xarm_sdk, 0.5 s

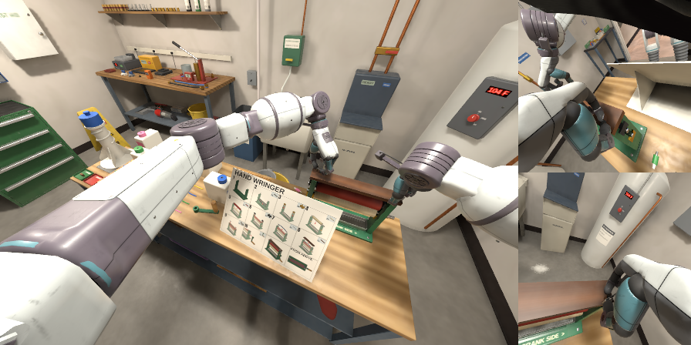R 590 -400 240, -1 1 -100, 62 -78 -1, 5, tips 18 40 133, 27 74 135, 9 56 79. L 703 -147 241, 1 -1 -100, 79 62 0, 1, tips 29 -44 133, 27 -75 136, 9 -56 78. Base. Camera 144 10 727, 71 12 -69, 16 -99 0
right.set_servo_cartesian([590.0, -399.6, 239.8, -179.4, 0.2, 38.7])
right.set_gripper_position(35)
right.move_thumb(17.8, 39.9, 132.7)
right.move_index(26.7, 74.5, 134.7)
right.move_middle(8.6, 55.9, 79.0)
left.set_servo_cartesian([703.0, -147.4, 240.6, -179.9, 0.8, 128.1])
left.set_gripper_position(10)
left.move_thumb(28.8, -43.6, 133.1)
left.move_index(27.1, -74.7, 136.1)
left.move_middle(8.5, -56.1, 78.2)
base.move(0.0, 0.0, 0.0)

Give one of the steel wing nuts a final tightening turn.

right.set_servo_cartesian([589.5, -399.1, 266.0, -179.8, -0.5, 82.0])
right.set_gripper_position(112)
right.move_thumb(24.3, 32.4, 133.2)
right.move_index(25.7, 83.0, 134.8)
right.move_middle(8.6, 54.8, 91.4)
left.set_servo_cartesian([698.3, -142.6, 241.6, -179.5, 0.6, 125.8])
left.set_gripper_position(0)
left.move_thumb(28.0, -64.2, 122.0)
left.move_index(30.8, -55.1, 124.1)
left.move_middle(8.5, -55.4, 78.8)
